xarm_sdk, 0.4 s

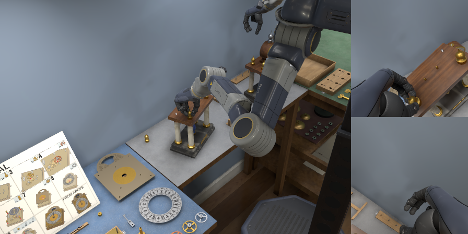R 444 -281 1133, 0 -1 -100, 98 -18 1, 28, tips 15 25 125, 24 68 125, 6 68 125, -10 40 66, -21 39 59. L 422 258 1036, 0 0 -100, -100 4 0, 8, tips 19 -35 124, 24 -60 126, 5 -56 125, -10 -42 56, -22 -41 51. Base. Camera -210 1108 1889, 49 -60 -63, -80 -59 -7
right.set_servo_cartesian([444.0, -280.5, 1133.4, 179.7, 0.3, 79.5])
right.set_gripper_position(244)
right.move_thumb(14.7, 25.4, 124.7)
right.move_index(23.7, 67.9, 125.4)
right.move_middle(6.2, 68.1, 125.2)
right.move_ring(-9.8, 40.2, 65.8)
right.move_little(-21.3, 39.2, 59.2)
left.set_servo_cartesian([421.7, 258.0, 1036.0, 179.9, -0.2, -92.3])
left.set_gripper_position(74)
left.move_thumb(18.9, -34.9, 124.0)
left.move_index(23.5, -60.4, 125.5)
left.move_middle(5.4, -56.1, 124.5)
left.move_ring(-10.0, -41.6, 56.5)
left.move_little(-21.6, -40.8, 51.4)
base.move(0.0, 0.0, 0.0)

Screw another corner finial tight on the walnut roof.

right.set_servo_cartesian([444.0, -280.8, 1133.3, 179.7, 0.3, 79.5])
right.set_gripper_position(245)
right.move_thumb(14.6, 25.5, 124.7)
right.move_index(23.7, 68.0, 125.4)
right.move_middle(5.7, 68.4, 125.1)
right.move_ring(-9.8, 40.2, 66.1)
right.move_little(-21.0, 39.1, 59.2)
left.set_servo_cartesian([421.6, 256.9, 1037.3, 180.1, -0.2, -104.6])
left.set_gripper_position(0)
left.move_thumb(11.0, -57.9, 114.0)
left.move_index(21.1, -46.3, 120.3)
left.move_middle(5.4, -48.9, 120.5)
left.move_ring(-10.2, -43.7, 55.3)
left.move_little(-21.4, -41.3, 50.8)
base.move(0.0, 0.1, 0.0)
